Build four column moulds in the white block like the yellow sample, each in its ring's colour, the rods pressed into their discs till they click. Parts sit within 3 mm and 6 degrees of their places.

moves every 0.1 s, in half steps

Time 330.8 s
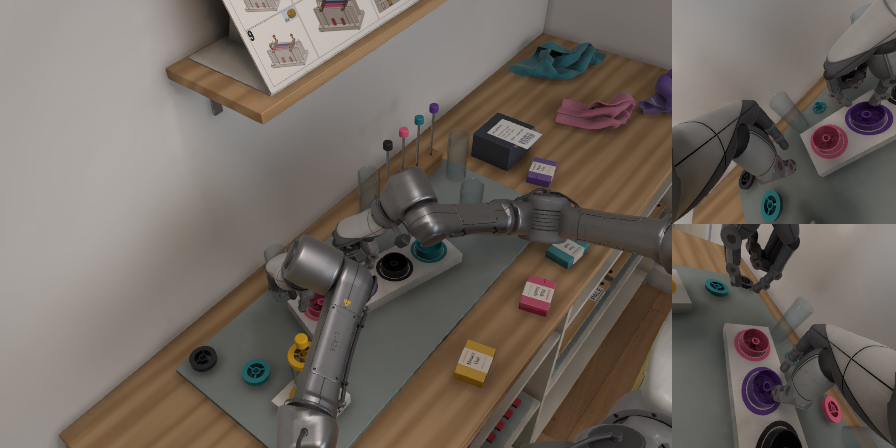C544 R488752478500600500402500517014t515530634i516572636m507547578r489544571e589743498 L462741448500600500556500417009t516467634i517432636m507453581r489456571e474709339

R448488530m500500502
R434500538500500500500t500499500m500500502
R428506544
R433512542
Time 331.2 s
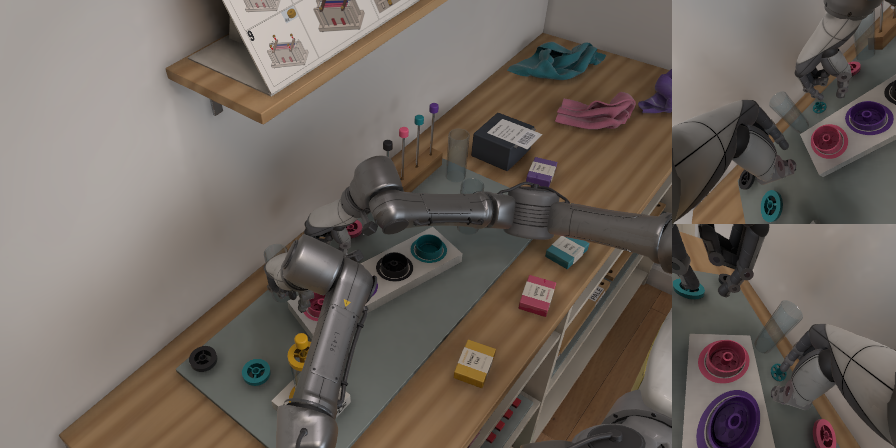C544 R473753486501600499401501517015t515529634i517573636m507547580r489544571e581735494 L462741448500600500556500417009t516467634i517432636m507453581r489456571e474709339

R440516538501500501500
R453520529
R467524521
R484526512
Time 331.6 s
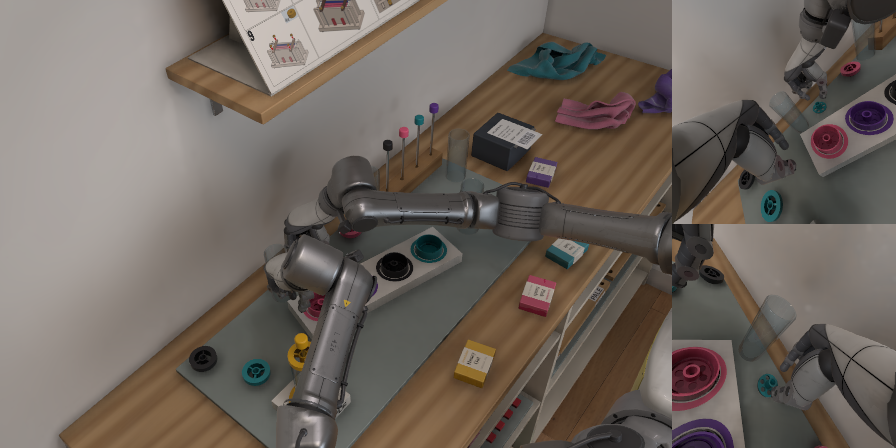C544 R463758492501600499401501517015t515529634i517573636m507547580r489544571e574730489 L462741448500600500556500417009t516467634i517432636m507453581r489456571e474709339

R494522506
R501514501
hold
R504500499
